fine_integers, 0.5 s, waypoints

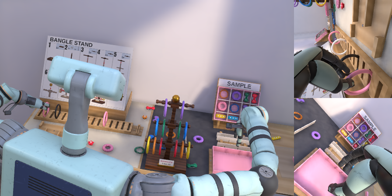R 654 -358 934, 0 0 -100, 96 28 0, 38, tips 12 14 104, 18 65 106, 3 65 105. L 591 525 800, 71 7 -70, -19 98 -9, 12, tips 13 -27 105, 18 -52 106, 3 -52 106. Base. Camera -542 -430 1801, 79 31 -53, 41 -91 9
65379,-35790,93389,18839,25111,-46,3821,1217,1398,10438,1806,6475,10572,334,6483,10512,59052,52452,80032,-2758,23277,-140,1219,1268,-2707,10476,1781,-5189,10554,314,-5182,10553,0,0,0

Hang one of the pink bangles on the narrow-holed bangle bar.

65349,-35821,93411,18912,25125,-65,3827,1229,1370,10440,1803,6488,10572,337,6488,10508,59363,52523,79794,-2654,23229,-199,1222,1267,-2787,10414,1779,-5102,10502,316,-5194,10559,-8,-19,-2
